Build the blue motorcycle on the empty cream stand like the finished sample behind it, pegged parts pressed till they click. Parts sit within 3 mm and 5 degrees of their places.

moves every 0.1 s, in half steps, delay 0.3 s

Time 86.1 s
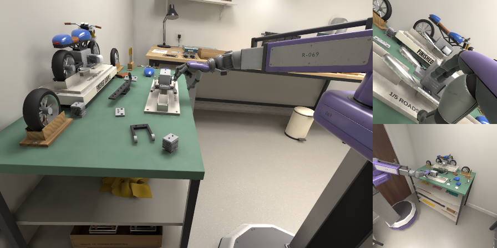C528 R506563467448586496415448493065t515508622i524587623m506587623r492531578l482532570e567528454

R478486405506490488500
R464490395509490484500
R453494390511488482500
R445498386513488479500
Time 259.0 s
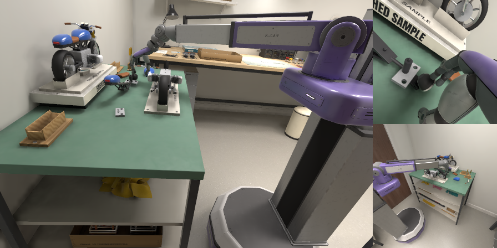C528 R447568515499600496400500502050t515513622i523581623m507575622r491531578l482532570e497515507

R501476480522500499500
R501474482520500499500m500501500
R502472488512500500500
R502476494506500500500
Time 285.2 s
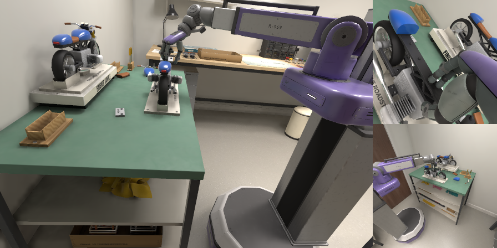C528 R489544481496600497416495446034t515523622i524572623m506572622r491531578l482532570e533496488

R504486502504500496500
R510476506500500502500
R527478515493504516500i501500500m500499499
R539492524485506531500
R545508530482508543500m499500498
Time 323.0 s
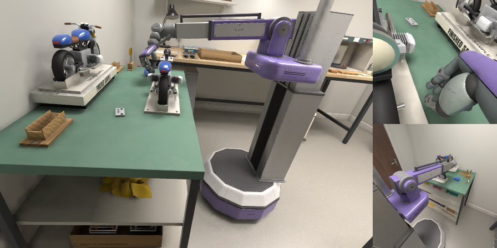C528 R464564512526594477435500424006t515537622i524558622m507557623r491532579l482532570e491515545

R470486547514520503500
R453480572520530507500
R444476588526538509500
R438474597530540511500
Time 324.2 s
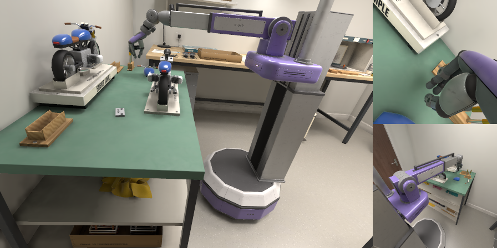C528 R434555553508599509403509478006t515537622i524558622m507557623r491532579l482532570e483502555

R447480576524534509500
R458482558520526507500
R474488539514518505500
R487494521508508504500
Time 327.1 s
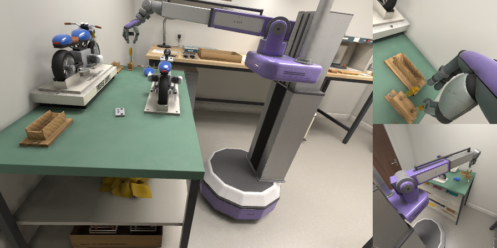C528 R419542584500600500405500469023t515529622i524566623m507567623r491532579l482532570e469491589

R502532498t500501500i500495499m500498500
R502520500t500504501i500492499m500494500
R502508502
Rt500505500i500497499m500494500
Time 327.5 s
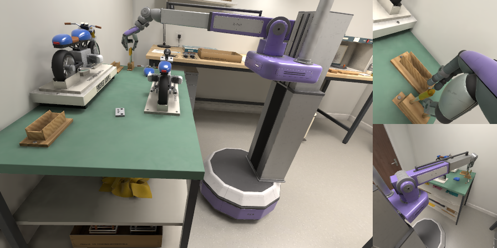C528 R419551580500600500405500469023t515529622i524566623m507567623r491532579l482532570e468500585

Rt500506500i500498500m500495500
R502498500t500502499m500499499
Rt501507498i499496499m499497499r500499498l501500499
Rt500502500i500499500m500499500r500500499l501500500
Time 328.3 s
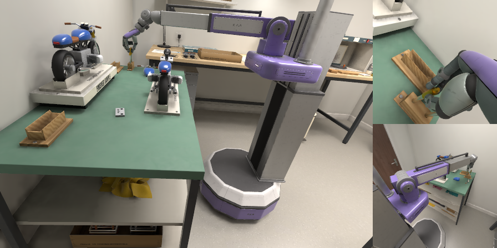C528 R419554580500600500405500469007t515536622i524557622m506558623r491531578l482532570e468503585

Ri499497499r500499496l502499496
Rm500495498r500499496l501500496
Rt500508497i499496499r500499496l501499496
Rr500499496l501499496
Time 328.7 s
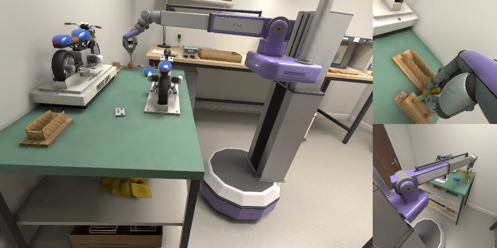C528 R419554580500600500405500469005t515538621i523557622m506558622r492530575l483531566e468503585

Rr500499496l501500496
hold
Rr500499496
Rr500500496l500500498
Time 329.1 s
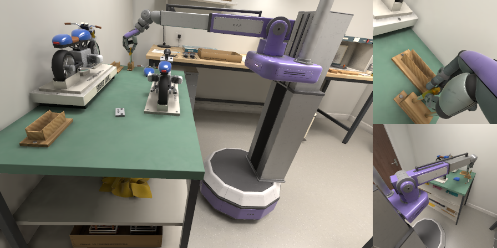C528 R419554580500600500405500469005t515538621i523557622m506558622r492529570l484530561e468503585

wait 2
R502476500r500500497l500501500
R502454500
R504444500
R504446498
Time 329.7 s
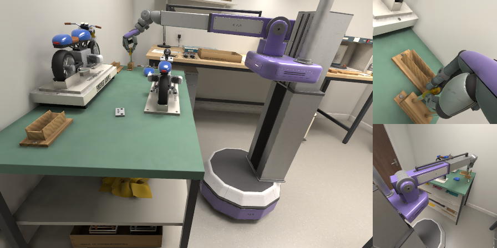C528 R419554580500600500405500469005t515537621i523556622m506558622r492529566l483530557e468503585

R508452490502500500500
R517456473506496502500
R532452445510494502500
R547444420514492501500
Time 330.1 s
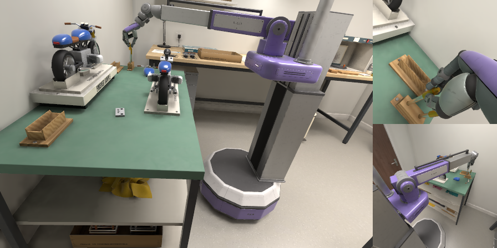C528 R419544580500600500405500469005t515537621i523556622m506558622r492529565l483531556e468494585

R558442404516490499500t500508497r500500498
R562444397516490499500t500510496i500495499m500494497
R564452395514492499500t500511496m500493497
R566456393512492500500t500512495i499495498
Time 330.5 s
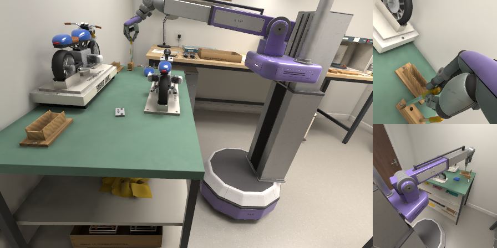C528 R424534570499600506406501466005t515537621i523556622m506558622r492529565l483531556e474486574

R566456391510492500500t500510496i499496499
R568458393508494498500t500507497i499498499m499495498
R568462393508494498500t500508497i499497499m499494497
R568464393510494498500t500510496i499496499m499493497
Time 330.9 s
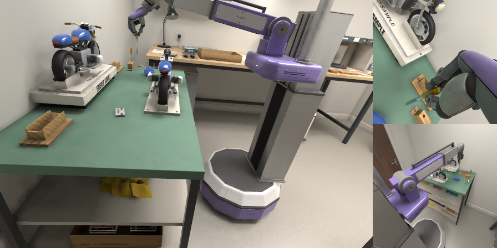C528 R437524549498599517408505460004t515538621i524555621m507558622r492529564l483531556e487476552

R568466393510492498500
R570470393512492498500t501511496i499495499m500493497
R572474393514492497500t501512496
R574480395514492497500t501510496i499496499
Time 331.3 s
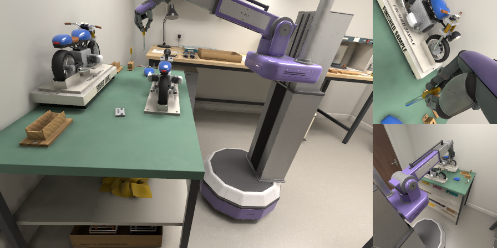C528 R451516527498597524410509457004t515538621i523556621m506557622r492529564l483531556e500470531

R572488399514492495500i499497499m500494497
R568498407514492495500t500507498i500498500m500495498
R555508432512492496500t500506498i500499500
R542516458508494496500
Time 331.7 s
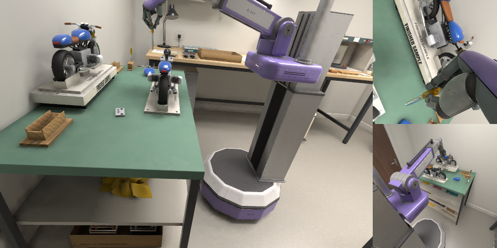C528 R466511505497594533413514453004t514538621i523555621m506557622r492529564l483531556e513465510

R523526487t500506498m500496498
R508530508t500504499i499500500r499501499l501500502
R500520512t500502499i500501500m500498499r499501501l501500504
R500506506500500500500r499501503l500500505
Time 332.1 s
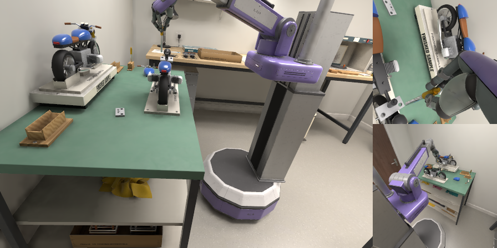C528 R478512490498591542416521450005t514537621i524556621m506558622r492529564l483531556e523466495

Rt500504499m500497499r500501503l500500505
Rt500507497i499497499m499495498r500501500l501500503
Rt501508497r500500497l501500500
Rt501509497i499496499m499493497l501500498
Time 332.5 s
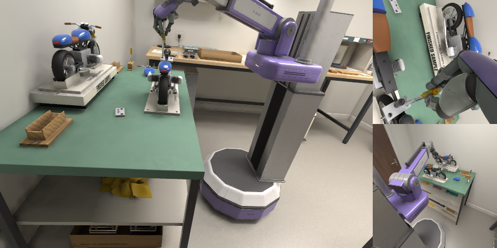C528 R479517491498591542416522450006t514536622i524557622m506558622r492529566l483531559e524470496

Rr500500496l501500497
R500498504r500500496
hold
R500498504
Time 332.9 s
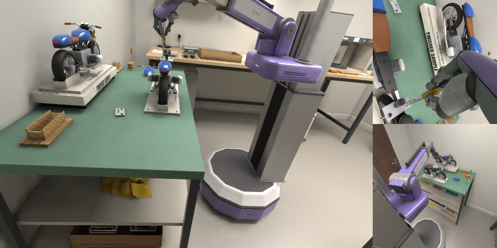C528 R479517491498591542416522450005t515537621i523556622m506557622r492530567l483531559e524470496

hold
Rt500507498m500495498
hold
R504500504500498502500i500498499
R508502504500498506500t500506498i500499500m500496498l500500501
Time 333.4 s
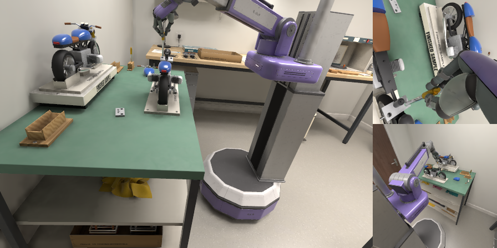C528 R479517491498591542416522450004t515537621i523556621m506557622r492529564l483531557e524470496

R510504504500496508500t500505499r499500499l500500502
R510504504502496508500t500506498i499498500r499500500l501500503
R506504504502498508500t500508497i499497499m500495498r499500499l501500502
R504506504t500506498i500498500r500500499l501500501
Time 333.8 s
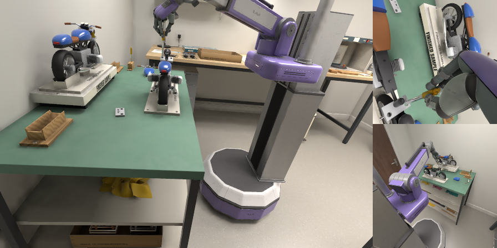C528 R479517491496591542416520449005t515537622i524556621m506557622r492529564l483531557e525471496

R502506506t499504499i500499500m500496499r500500499l501500502
R500506506t499505498i500498499m500495498r499500500
R500504504t499505498m500496498
R500502504t499503499i500499500m500497499r500500501l501500503
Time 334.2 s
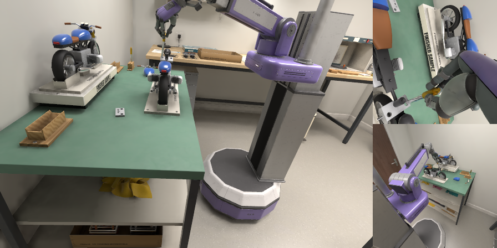C528 R480518492491590543416517448005t515537622i523556622m506557622r492529565l483531558e529473497

Rt500505498m500496498r500500501l501500503
Rt500509497i499497500m500494498r500500499l501500502
Rr500500497l501500499
R502500502t500505498i499498499m500495498
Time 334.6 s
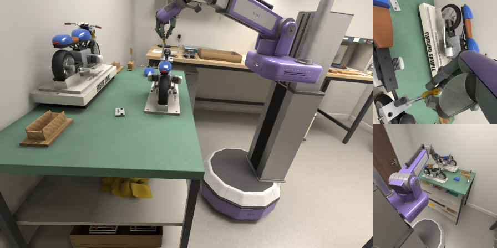C528 R480519492491590543416517448005t514537622i524556621m506557623r492529567l483531559e529474497

R500512508t500504499i500499500m500496498r500500498l501500500
R499528516500500498500r500500501l501501503
R497538520t500504499i501500500m499497499r499500502
R497540522t500503499r499500503l500501504
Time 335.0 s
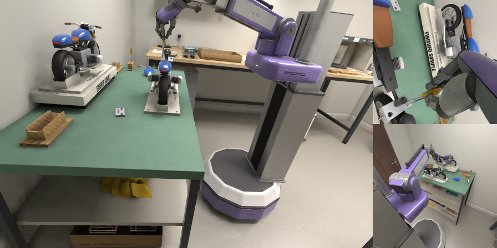C528 R480520492491590543416517448005t514537622i523556621m507557623r492529567l483530559e529474497

R497540522500500498500m500498499r499500502l500500504
R497542520502502496500i499500500r500501502l500500504
R495540520502504494500t500502499m500498499r500501502l501500504
R495536520500504494500r500501502
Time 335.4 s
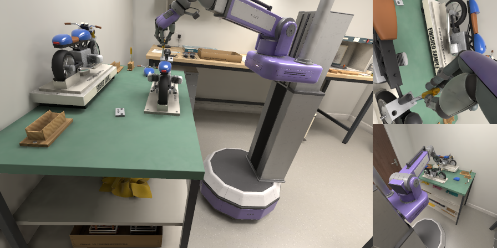C528 R479527495492590543416518448006t514536622i524556621m506557623r492529569l483531561e528480500

R497526516r500500502l500501503
R498516510500500498500t501504499
R500506506t501506499i500499500m500497499r500500499l500501501
Rt501507498i500498499r500499496l501500498
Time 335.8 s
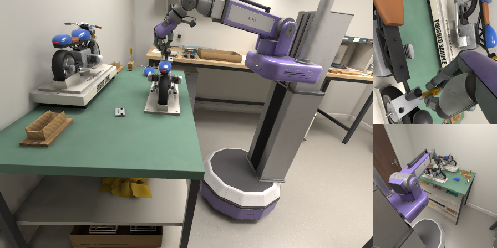C528 R478535499496590544416521450006t514536622i524556622m506558623r492530573l483531565e525486502

Rt500506498m500496498l501500497
Rt500504499r500499496
Rt500505498m500495498
Rt500503499i500499500m500498499r500500499
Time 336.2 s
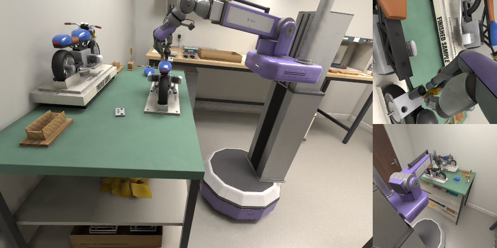C528 R478538500497590544416522450005t515537622i524557622m506558623r492530574l482532566e525488503

Rt500501500i500501500m500501500r500500501l500500501
Rt500499500
Ri500501500m500501500
Rt500499500i500501500m500501500
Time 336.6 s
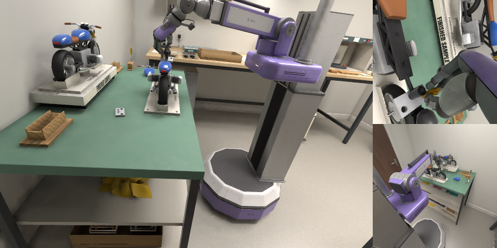C528 R478538500497590544416522450005t515537622i524556621m506557623r492529571l482531563e525488503

Rt500499500i500502500m500502500
Rt500498500i500503500m500503500
Rt500497500l500500501
Rt500497500i500504501m500503500r500501503l500500503
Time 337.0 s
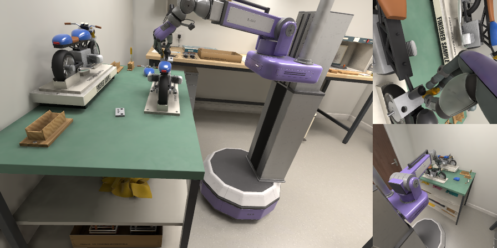C528 R478538500497590544416522450008t515535622i524558621m506559623r492530572l482531564e525488503

Ri500504501l500500504
Rl500500504
Ri500501501r499501503l500501503
Rr499501503
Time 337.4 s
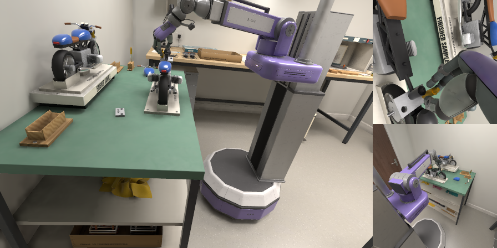C528 R478538500497590544416522450014t515533622i524561622m506562623r492530572l482531565e525488503

Rl500501502
Rl500501502
hold
R502496502
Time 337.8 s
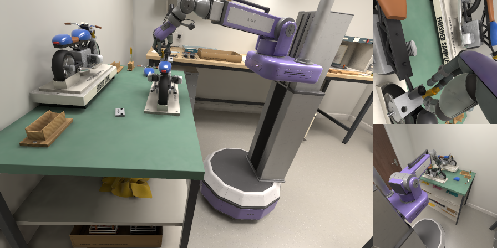C528 R478538500497590544416522450017t515532622i524564623m506564623r491531577l482532569e525488503

R502482494l501500501
R501466486t500499500i500501500
R497458486498502500500t500497500i500503500m500503500
R492460494498504500500
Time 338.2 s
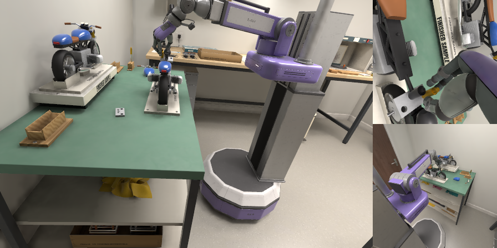C528 R478537500497590544416522450017t515532622i524563623m506564623r491532578l481532570e525487503

R481464517496508502500
R468470539494514504500
R451476568492522506500
R438482591490530506500
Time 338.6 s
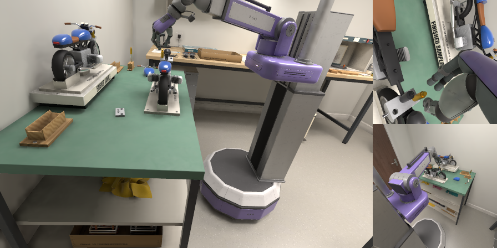C528 R477529498498590543415521451022t515530622i524566623m506566623r491532578l482532570e524481501

R434490605488536508500
R436498611486542511500
R439504613486548511500
R439508615484552511500
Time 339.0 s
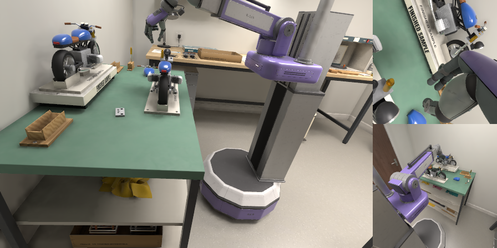C528 R466525512501593538407515466023t515529622i524566623m506567623r491532578l482532570e515478510

R439512615485554513500
R443514614483556513500
R445518612485556513500
R445518614485554513500
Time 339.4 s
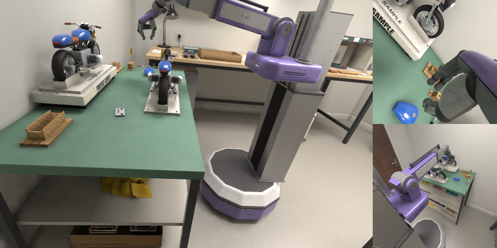C528 R453526535506597525400507498023t515529622i524566623m506567623r491532578l482532570e504479526

R447520612486550513500
R447522614488546510500
R447524612490538508500
R449524612490532508500
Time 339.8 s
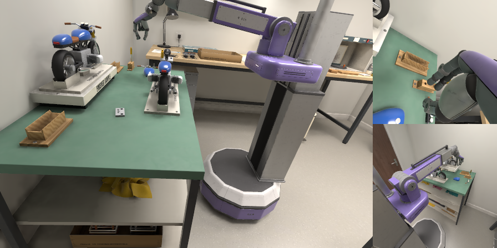C528 R440530557505599511407501536023t515529622i524566623m506567623r491532578l482532570e492482542

R454524602492526506500
R460520590496520504500
R469516567498514504500
R480510545498508502500
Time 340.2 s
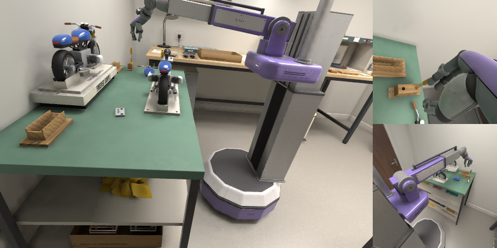C528 R429535580502600502419500559023t515529622i524566623m506567623r491532578l482532570e479486559

R491504524500506502500
R498500508
hold
hold
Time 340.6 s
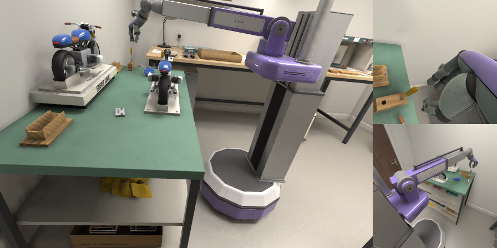C528 R422539593500600499425501566023t515529622i524566623m506567623r491532578l482532570e471489571

hold
hold
hold
R504498498
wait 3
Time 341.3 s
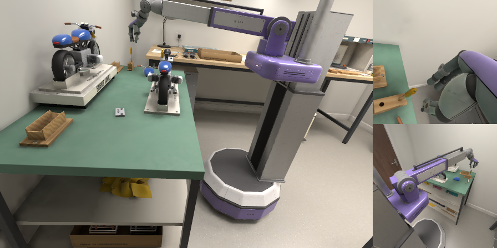C528 R422539593500600500425500567023t515529622i524566623m506567623r491532578l482532570e470490571

R490518496
R480538491
R478550491
R484548495
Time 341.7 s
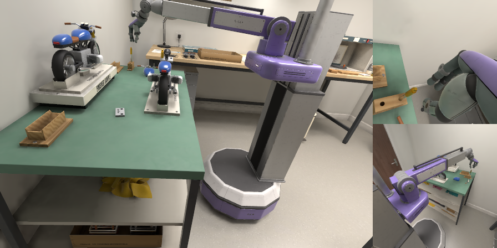C528 R422539592500600500425500567023t515529622i524566623m506567623r491532578l482532570e470490571

R494542498
R500534500t500503500i500498500m500498500
R502520500t500506500i500495500m500495500
R502506500m500495500
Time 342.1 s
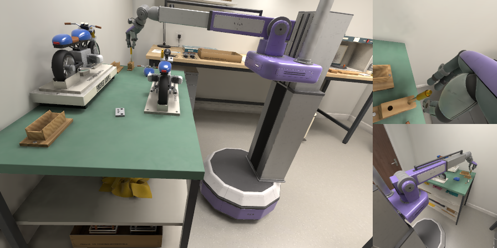C528 R418549591500600500425500567023t515529622i524566623m506567623r491532578l482532570e466498570

Rt500505500i500495499m500495500
R504498502t500504500i500496499m500495500
Rt501503499i499499500m500498499
Rt501507497i499497499m500496498r500499496l501500498
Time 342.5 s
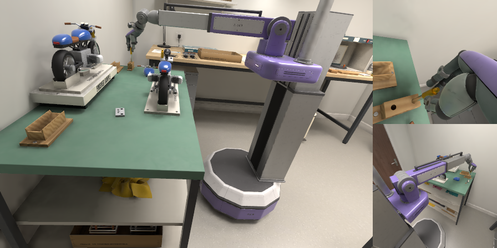C528 R418553591500600500425500567013t515534622i524562623m506562623r491532578l482532570e466502570

R502498500t502512495i499495499m500494497l502499496
Rt500506498i499497499m500497499
Rt500506498i499497499m499496499r500499496l502499496
Ri499496499m499496498r500499496l501499496
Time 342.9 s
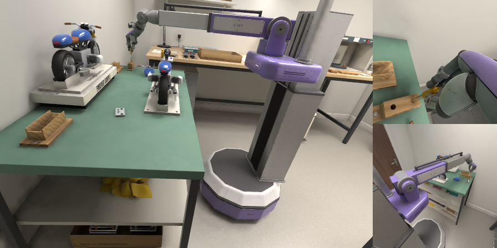C528 R418554591500600500425500567006t515538621i523559622m506559622r491531577l482532569e466502570

Rt500507497r500499496l501499496
Rr500499496l501499496
Rt500508497r500499496l501500497
Rm500495498r500499496l501500497
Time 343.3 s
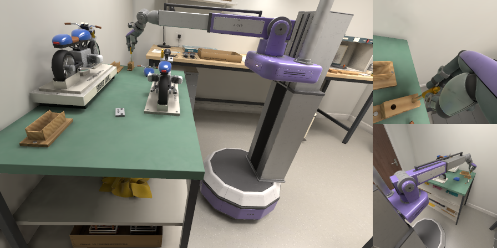C528 R418554591500600500425500567005t515538621i523559622m506558622r491530573l483530564e466503570

Rt500508497i499495499r500499496
Rt500509497r500499496l500501498
Rr500500496
Rr500500496l500501499
Rt501510496m500494498
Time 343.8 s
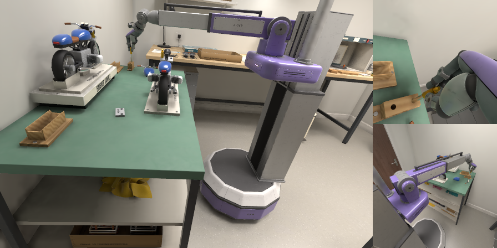C528 R418554591500600500425500567005t515539621i523558622m506558622r492529568l484530559e466502570

Rr500500497
hold
R502486500
R502466500
R502450500t501511496i499495499
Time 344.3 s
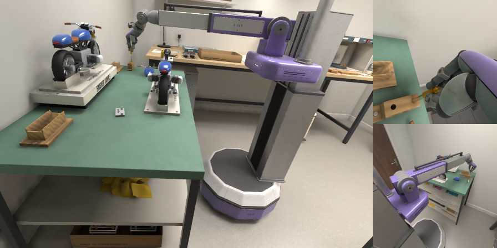C528 R418554591500600500425500567004t515539621i523558622m506558622r492528565l483531557e466502570

R502442500
R506446496
R512454488502502500500
R523452467506504500500
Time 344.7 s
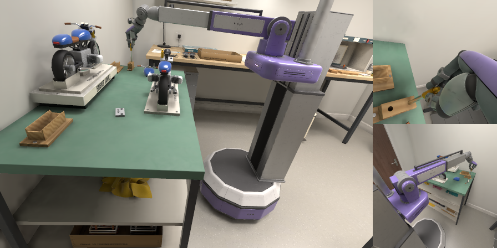C528 R418547591500600500425500567004t515539621i523557622m506558622r492528565l483531557e466498570

R538438442508504502500
R551430422510506504500
R560430411512508502500
R562436405512508502500
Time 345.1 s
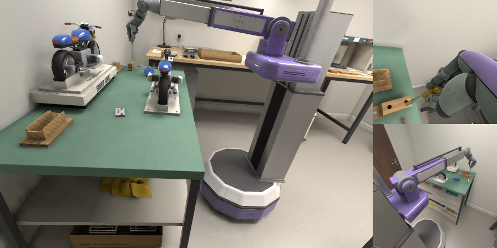C528 R421536586500600503427498568004t515539621i523557622m506558622r492528565l483531557e468489566

R564440401512506502500
R568444399512506502500
R568446399512506502500
R570452397512508502500
